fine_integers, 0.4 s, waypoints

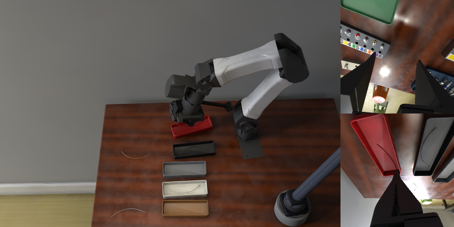R 246 -327 65, 33 -2 -94, -11 99 -6, 0. L 400 291 129, 3 -3 -100, -2 100 -3, 75. Camera 386 496 1235, -5 -60 -80, -99 15 -5
24623,-32716,6545,-1746,28013,-580,0,39969,29083,12858,-374,31124,-454,7500

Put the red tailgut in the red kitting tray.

24133,-34167,4829,-1512,28983,-477,0,39969,29066,12856,-367,31125,-454,7500
